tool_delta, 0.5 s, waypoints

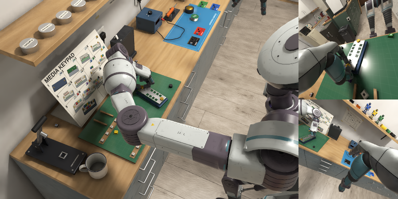R 486 692 1161, 0 100 0, -86 0 51, 119, tips 21 -14 152, 30 130 154, 6 130 155. L -29 1056 973, 1 100 0, -99 1 -10, 4, tips 27 -41 133, 27 -74 136, 9 -56 79. Camera 1097, 1 77 64, 100 -1 0

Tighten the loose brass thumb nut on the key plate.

R500500500t500500500i500500500 L500500501500500500506t500504500i499496500m500500502
